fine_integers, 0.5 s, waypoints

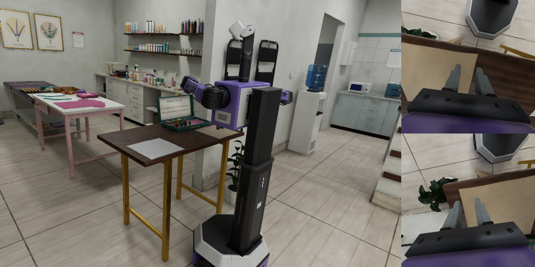R 309 -378 78, 0 0 -100, 0 100 0, 33. L 310 -169 77, 0 0 -100, 0 100 0, 35. Base. Camera -735 1213 579, 63 -71 -31, -73 -68 7
30897,-37817,7767,-31,31412,52,3259,30985,-16933,7721,-1,31387,-60,3487,0,0,0

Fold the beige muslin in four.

29726,-37969,1149,-26,31417,53,3259,29495,-17050,1122,4,31386,-62,3487,24,0,-1
